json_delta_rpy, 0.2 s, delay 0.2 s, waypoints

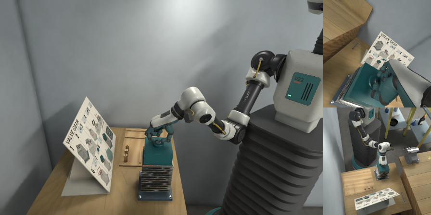R 511 -293 233, 3 -3 -100, 74 -67 4, 9, tips 17 30 107, 18 65 108, 7 43 74, -10 41 66, -21 39 60. Base. Camera 942 199 698, -60 -68 -43, -77 63 8

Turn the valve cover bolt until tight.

{"arm": {"position": {"x": 0.3, "y": -0.4, "z": 1.4}, "rotation": {"roll": 0.1, "pitch": 0.0, "yaw": 17.0}, "thumb": {"thumb_x": 0.2, "thumb_y": -0.9, "thumb_z": 0.0}, "index": {"index_x": -0.2, "index_y": -0.6, "index_z": 0.5}, "middle": {"middle_x": 0.0, "middle_y": 0.5, "middle_z": -0.7}, "ring": {"ring_x": 0.0, "ring_y": 0.1, "ring_z": 0.0}, "little": {"little_x": 0.3, "little_y": 0.0, "little_z": 0.1}}, "base": {"forward": 0.0, "left": 0.2, "turn_left": 0.0}}
